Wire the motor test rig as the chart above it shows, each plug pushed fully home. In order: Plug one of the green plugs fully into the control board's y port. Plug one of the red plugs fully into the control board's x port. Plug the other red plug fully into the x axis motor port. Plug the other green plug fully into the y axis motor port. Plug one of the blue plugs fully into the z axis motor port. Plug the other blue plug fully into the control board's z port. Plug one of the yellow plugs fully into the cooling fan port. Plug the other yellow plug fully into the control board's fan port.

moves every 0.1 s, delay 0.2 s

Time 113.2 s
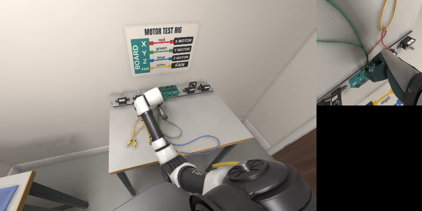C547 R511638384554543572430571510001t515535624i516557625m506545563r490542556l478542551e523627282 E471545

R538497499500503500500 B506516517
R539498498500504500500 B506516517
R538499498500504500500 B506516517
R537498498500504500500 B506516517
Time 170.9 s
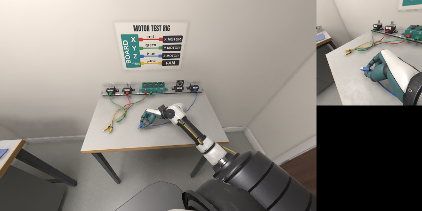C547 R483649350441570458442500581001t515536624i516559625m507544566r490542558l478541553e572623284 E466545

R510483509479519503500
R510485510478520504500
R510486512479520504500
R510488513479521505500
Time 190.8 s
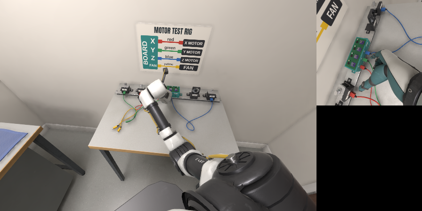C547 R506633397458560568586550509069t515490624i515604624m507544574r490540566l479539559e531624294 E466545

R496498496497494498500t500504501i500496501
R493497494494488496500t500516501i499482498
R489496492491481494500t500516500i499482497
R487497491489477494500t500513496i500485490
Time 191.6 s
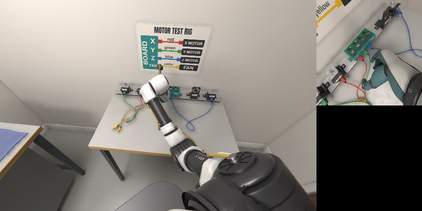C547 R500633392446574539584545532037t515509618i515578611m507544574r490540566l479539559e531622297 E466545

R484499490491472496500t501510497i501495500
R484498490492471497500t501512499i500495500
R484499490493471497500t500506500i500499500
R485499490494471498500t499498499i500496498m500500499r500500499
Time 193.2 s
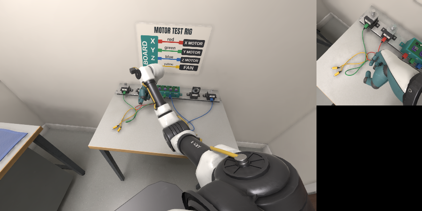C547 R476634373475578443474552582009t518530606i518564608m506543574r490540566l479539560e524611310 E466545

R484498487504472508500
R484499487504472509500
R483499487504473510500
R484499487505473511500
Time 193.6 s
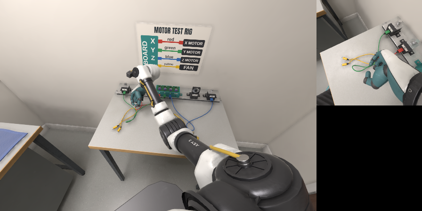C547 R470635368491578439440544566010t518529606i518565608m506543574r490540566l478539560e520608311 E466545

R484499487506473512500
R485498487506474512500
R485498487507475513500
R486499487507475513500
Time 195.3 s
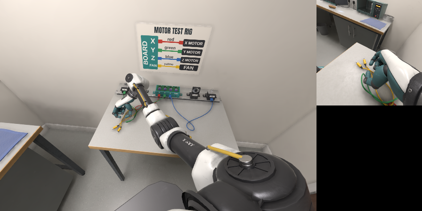C547 R455646356500591458401495489010t518529606i518565608m506543574r490540566l478539560e512606310 E466545

hold
hold
hold
R501498499
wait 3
R497503492500502500500
R494507486500505500500
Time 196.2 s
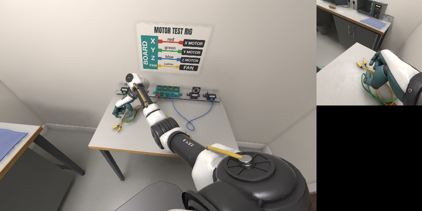C547 R456646356500591458401495489010t518529606i518565608m506543574r490540566l478539560e512606310 E466545

R491513479500507500500
R489515476500508500500
R489517477500508500500
R491517481500507500500
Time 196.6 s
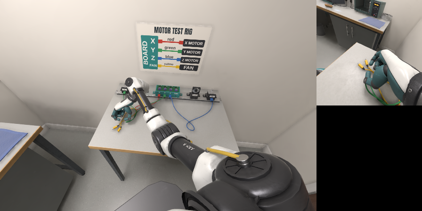C547 R454649352498591458400495495010t518529606i518565608m506543574r490540566l478539560e513611305 E466545

R495515488500504500500
R498514494
R499511499
R500509499
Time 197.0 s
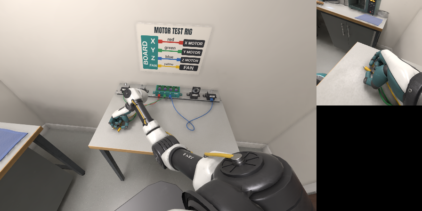C547 R450656345494590458400496504010t518529606i518565608m506543574r490540566l478539560e514618297 E466545

hold
Ri499501501
hold
Ri498501501
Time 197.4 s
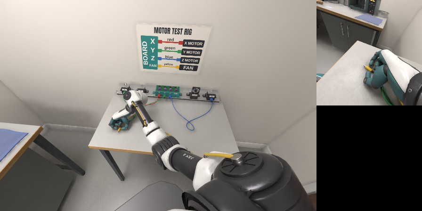C546 R450658345493591458400494504010t518529606i519564607m506543574r490540566l478539560e514618297 E466545

Ri498502502
hold
R501506499i498502502
hold
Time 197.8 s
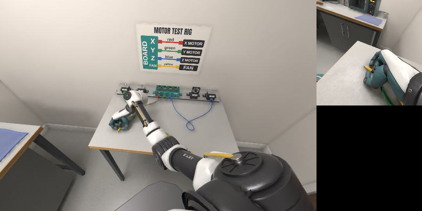C546 R450658345492591458400493503009t518529606i518564607m506543574r490540566l478539560e514619297 E466545

Ri498502502
R501505499
R501504500i498502502
R501503500t500505500i500496501
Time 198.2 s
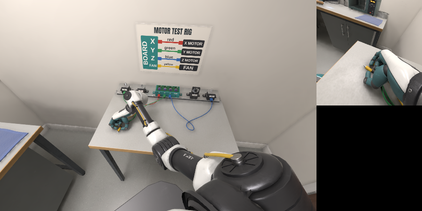C546 R449658345492591459400493503010t518529606i518564607m506543574r490540566l478539560e514619297 E466545

Ri500495500
R501504499i501495500
Rt500502500i501495500
Ri500495500
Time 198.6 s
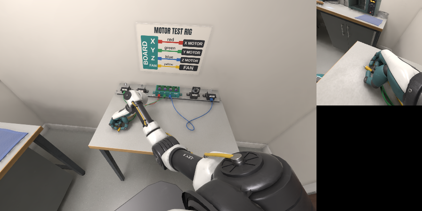C546 R450658345493591458400493503005t518532606i518562608m506543574r490540566l478539560e514618297 E466545

Rt500498500i499500500
Rt500501499i500497498m500500499r500500499l500500499
Rt500504498i501495497m500500497r500500497l501500497
Rt500506497i501494497
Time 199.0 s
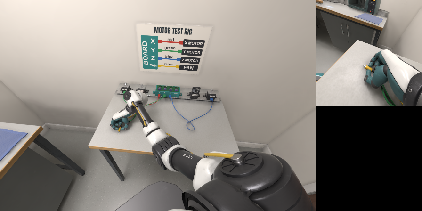C547 R450659345494590458400495504002t518534606i518558608m506543574r490540566l478539560e514618296 E466545

Rm500500497r500500497l501501497
Ri501494498m500500497r500500497l501501497
Rm500500497r500500497
Rt501505498m500500497r500500497l500500498
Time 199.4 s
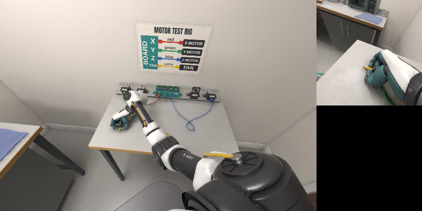C547 R450659345494591458400495504000t517534605i519556607m506544571r490540563l479539557e514618296 E466545

Rt501506498i501494497m500500497r500500497l500500498
hold
Rm500500497r500501497l500501498
R500495498t501508497i502492496m500500497
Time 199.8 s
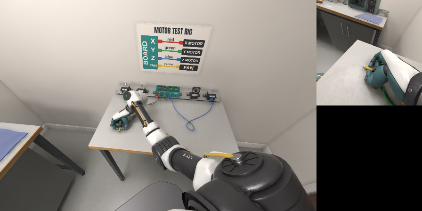C547 R450659345494591458400495504000t517535606i519556608m506544568r490540560l479540554e514618296 E466545

R500490498
R500482499t501507497i501493496m500501498r499501499l500501499
R501477500500501500500t501505498i500495497
R504473503499507500500t501504499i500496498r499502500
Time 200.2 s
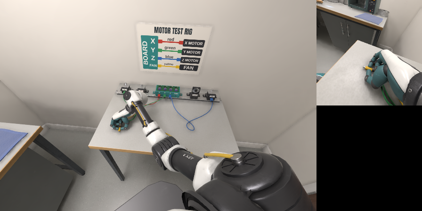C547 R450658344494591458400495504000t517535606i520556608m506544564r490541557l479541552e514619296 E466545

R507472506496516499500m500500501l500500501
R510470509494523498500r500501501
R512467512493526498500
R513467512493527501500
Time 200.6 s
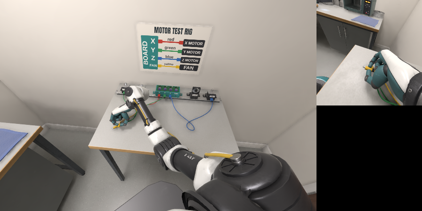C547 R451648346490590457401496514001t517535607i519556608m506545563r490542557l478542551e517619296 E466545

R513470512494527504500
R513473512494527505500t501504498m500500501
R513472513494527506500
R514472513494527507500
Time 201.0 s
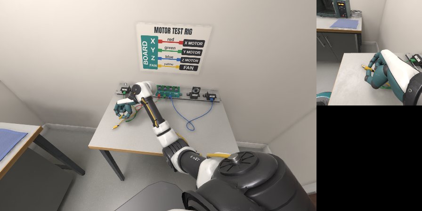C547 R456636351474585455412498548001t517535607i519556608m506545564r490543558l478541552e526622296 E466545

R514472512495527507500
R514473512495527506500
R513472512494527506500
R514472512494527507500
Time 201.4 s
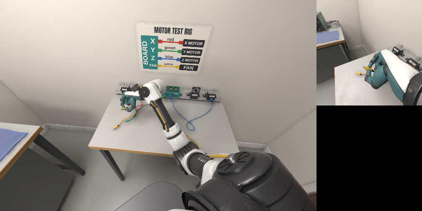C547 R460626357451579463436497577001t517535607i519556608m506545565r490543558l478541552e535625294 E466545

R514471511495526507500
R515469510497526507500
R516467510499527507500i501495497
R517466509501528508500t500505497i501494497m500500499r500500499
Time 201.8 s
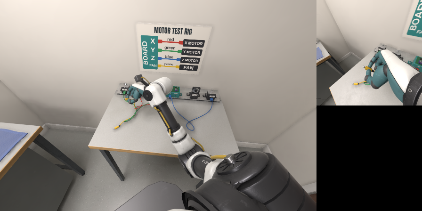C547 R465615363433571478468499595001t518535607i519556608m506545565r490543558l478541552e540626292 E466545

R518465509501528508500t500506497i501493496l500500499
R518465509501527507500t500507497m500500498
R517465509501527507500t501508496i501492495r500501499
R514470508500524506500
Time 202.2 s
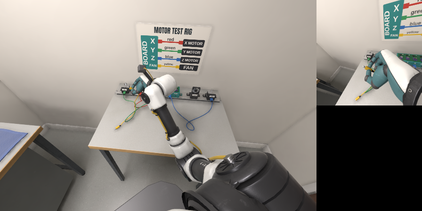C547 R470603368424565502500498600001t517535606i519556609m506545564r490543557l478541552e536627289 E466545

R511475506500520505500
R506483503500512503500
R502492500
hold
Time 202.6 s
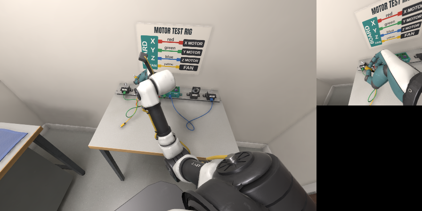C547 R477591373423557528534500594001t517535606i518556608m506545563r490543556l478541551e524626289 E466545

hold
hold
hold
hold
